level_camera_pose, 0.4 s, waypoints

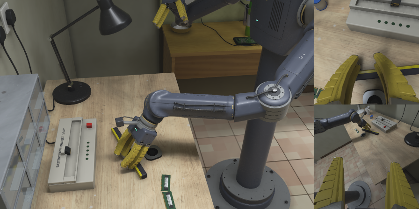R 54 595 1402, -15 54 -83, -86 34 37, 110. L -118 831 802, -52 82 -25, -43 0 90, 39. Camera 860, 0 60 80, 100 0 0
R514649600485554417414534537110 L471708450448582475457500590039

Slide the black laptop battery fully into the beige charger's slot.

L471705451449583476460502591037
